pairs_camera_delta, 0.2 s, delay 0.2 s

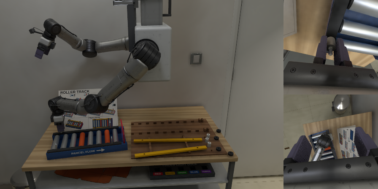R -583 -237 1349, -48 82 31, -3 -37 93, 94. L -507 213 1448, 2 93 37, 23 36 -91, 19. Base. Camera 810, -3 -93 -37

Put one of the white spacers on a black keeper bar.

R: position x=+0 y=+0 z=+0 | L: position x=+0 y=+5 z=+2 rotation rx=+0.2 ry=+0.1 rz=-0.2 grip=-3 | base forward=+0 left=+0 turn_left=+0.0
